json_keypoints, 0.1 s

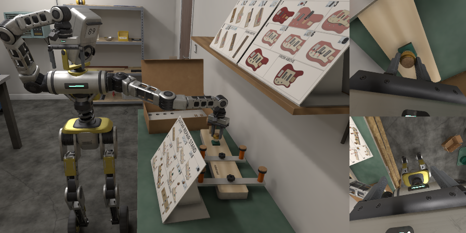R 278 22 512, 0 0 -100, 0 -100 0, 110. L 212 754 96, 0 0 -100, -71 -71 0, 37. Base. Camera 1401 328 783, -90 14 -42, 13 99 4
{"right": {"points": [278.5, 21.5, 632.0, 278.5, 86.6, 512.0, 278.4, -43.4, 512.0]}, "left": {"points": [211.5, 754.0, 215.9, 192.0, 733.4, 95.9, 232.0, 773.7, 95.9]}, "base": [0.0, 0.0, 0.000]}

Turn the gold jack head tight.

{"right": {"points": [278.4, 21.5, 632.0, 278.4, 86.6, 512.0, 278.3, -43.4, 512.0]}, "left": {"points": [210.8, 754.8, 215.9, 202.4, 750.2, 95.9, 220.5, 758.9, 96.0]}, "base": [0.1, 0.0, 0.000]}
